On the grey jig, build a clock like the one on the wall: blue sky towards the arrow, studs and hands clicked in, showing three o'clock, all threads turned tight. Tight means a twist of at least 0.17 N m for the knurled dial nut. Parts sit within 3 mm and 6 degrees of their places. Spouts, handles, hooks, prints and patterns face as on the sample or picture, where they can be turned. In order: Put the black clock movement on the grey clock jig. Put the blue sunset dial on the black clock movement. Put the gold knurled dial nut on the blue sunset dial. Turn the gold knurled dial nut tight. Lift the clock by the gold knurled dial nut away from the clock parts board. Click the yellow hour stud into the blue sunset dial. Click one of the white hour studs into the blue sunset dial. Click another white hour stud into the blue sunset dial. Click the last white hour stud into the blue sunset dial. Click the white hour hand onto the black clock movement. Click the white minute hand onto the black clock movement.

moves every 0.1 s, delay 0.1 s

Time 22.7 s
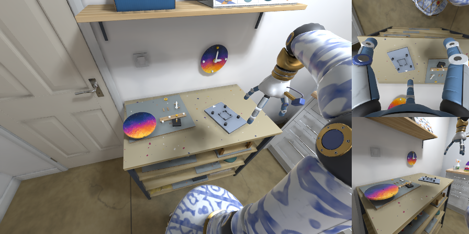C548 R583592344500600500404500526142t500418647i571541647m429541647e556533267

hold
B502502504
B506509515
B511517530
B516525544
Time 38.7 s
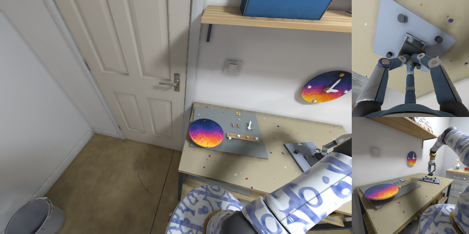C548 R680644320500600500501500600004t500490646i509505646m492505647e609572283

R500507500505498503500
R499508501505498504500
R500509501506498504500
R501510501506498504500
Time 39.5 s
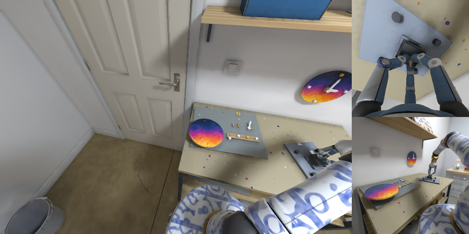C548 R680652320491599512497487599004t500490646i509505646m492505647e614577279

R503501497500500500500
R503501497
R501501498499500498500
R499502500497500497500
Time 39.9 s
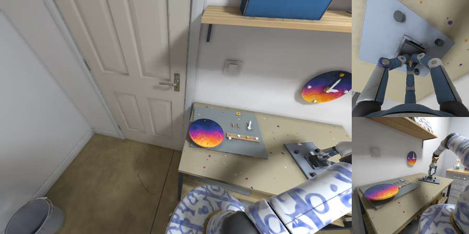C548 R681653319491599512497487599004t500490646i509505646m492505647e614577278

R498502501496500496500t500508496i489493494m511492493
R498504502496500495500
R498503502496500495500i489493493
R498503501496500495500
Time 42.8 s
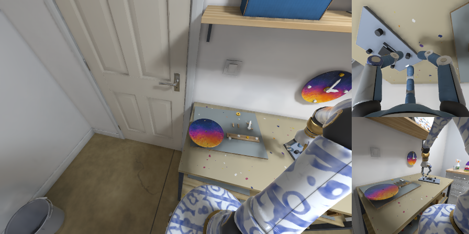C548 R644644330532595502466509594036t500474647i523513646m478513647e572541281

R448499513494488489500
R448499512494488488500
R448498512493489488500
R449499513492490488500
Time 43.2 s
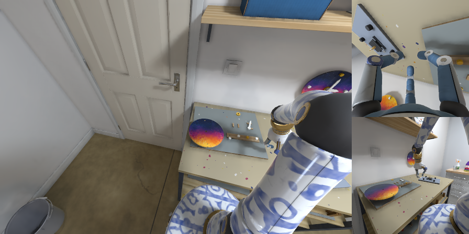C548 R621643336549587502453525585036t500474647i523513646m478513647e556537282

R449499513492489487500
R449499513492490487500
R449499513491490488500
R449499513491490488500
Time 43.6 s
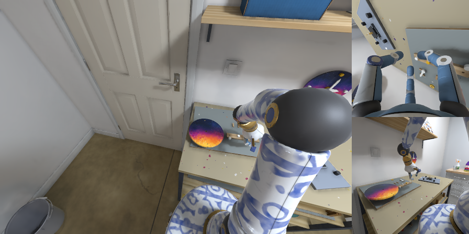C548 R599642342565576501447544572036t500474647i523513646m478513647e545538286

R449499513491491488500
R449499513490492488500
R449500513489492487500
R449500513489493487500
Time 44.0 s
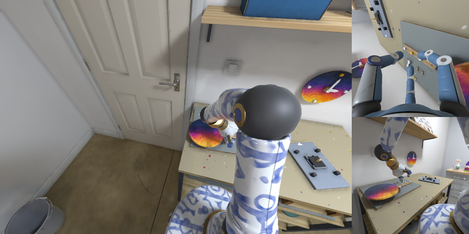C548 R577641348578562501448564557036t500474647i523513646m478513647e534544294

R450500513489493488500
R450500513489493488500
R450499513489494487500
R449499513488494487500e470531521
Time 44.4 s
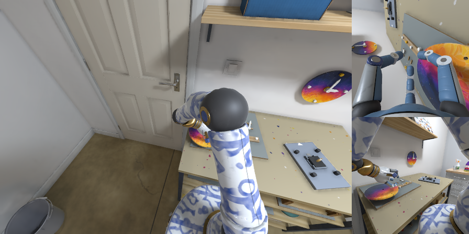C548 R554641354589546501457581539036t500474647i523513646m478513647e520555304

R450500513488495487500
R451500513488496487500
R450500513487496487500
R451502513487496487500e459545505
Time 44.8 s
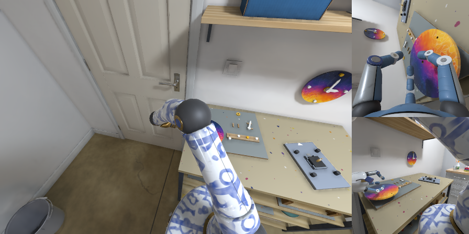C548 R531640359596528500472594519036t500474647i523513646m478513647e506571311

R452506514488497487500e453552497
R459514511490498490500e457554494
R475524507493498493500e469548493
R489526504e481536496
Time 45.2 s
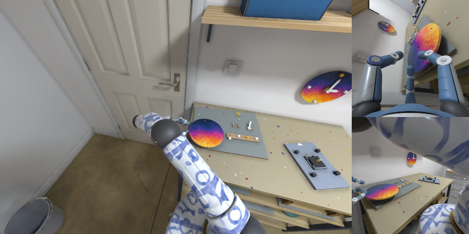C548 R512644364599513499487599502036t500474647i523513646m478513647e489594310

R496520503499499499500e490522496
R500512501
hold
hold
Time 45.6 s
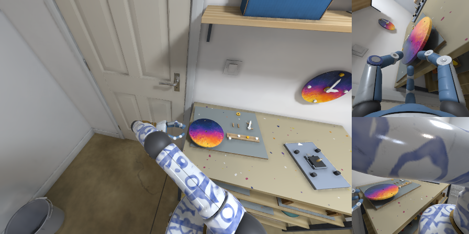C548 R510651365599510500490599499036t500474647i523513646m478513647e486600309

hold
hold
R503506500
R506513498501499500500
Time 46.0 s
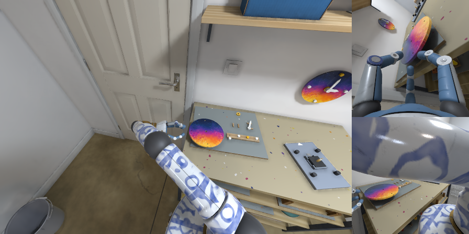C548 R511652365599511500489599499036t500474647i523513646m478513647e486600310

R512514498501499501500
R517512498
R520507499
R520502500
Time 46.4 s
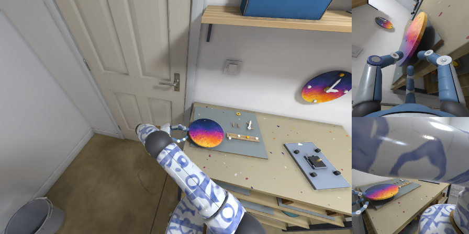C548 R517658364599511501489599500036t500474647i523513646m478513647e487599310

R516500500
R510500500t500503500i498499500m502499500
R505499500t500505500i496498500m504497500
Rt500505500
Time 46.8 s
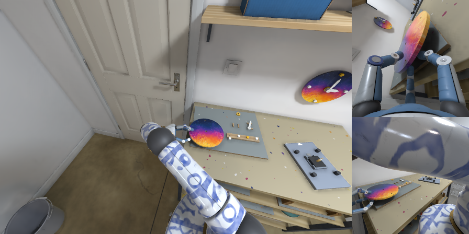C548 R522658364599511501489599500032t500477647i521512646m479512647e488596311

R500499500i496498500m503498500
Rt500506498i493496497m508496497
Rt500502500i499499500m502499500
Rt500504501i498498501m503498501
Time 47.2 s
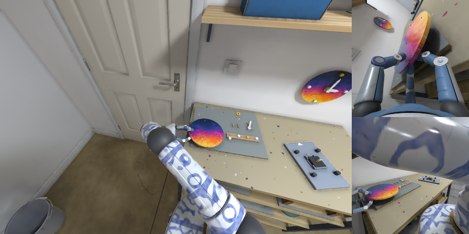C548 R522658364599511501489599500019t500482646i516509645m485509645e488596311

Rt500503501m502499501
Rt500505500i497498500m504498500
Rt500505500i496498500m505497500
Rt500501500i495498500m500499500
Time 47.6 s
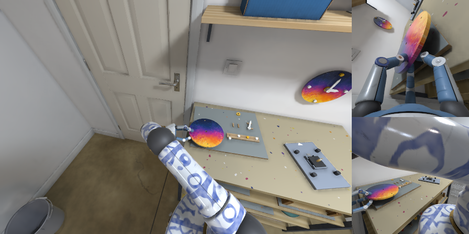C548 R522658364599511501489599500015t500486647i515509647m487508647e488596311

Ri495497500
Rt500500499i495496499
Ri495496499
Ri494496499
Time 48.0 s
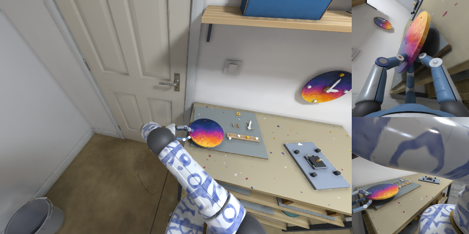C548 R522658364599511501489599500013t500484647i511507647m486508647e488596311

Ri494496499
Ri494495499
Rt500511495i487491491m513493493
Rt500523487i475483478m527485481
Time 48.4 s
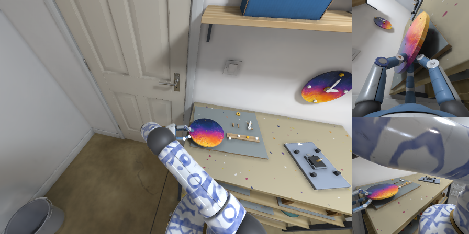C548 R522658364599511501489599500008t500485647i506506647m489507646e488596311

Rt500532478i466478463m534480469
Ri468478465m530481472
Ri469478466m529481473
Rm530481471
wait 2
R500493500
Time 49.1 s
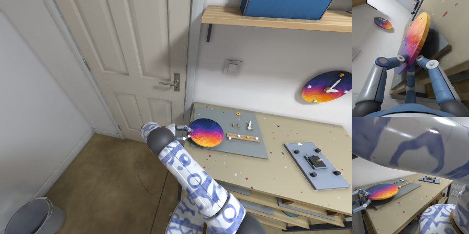C548 R522658364599511501489599500003t500487645i503506645m493506644e488596311

R501485500500500499500
R503474499500500497500
R507466497500500497500i470477467
R522468492500500497500i469478466
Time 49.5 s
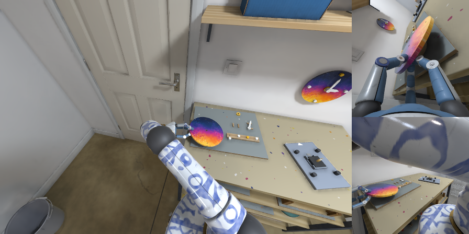C548 R523649364600509501491600500003t500487646i503506645m493506644e489588309

R539476487500499497500
R548487484
R550494482500499499500
R551497482500499500500
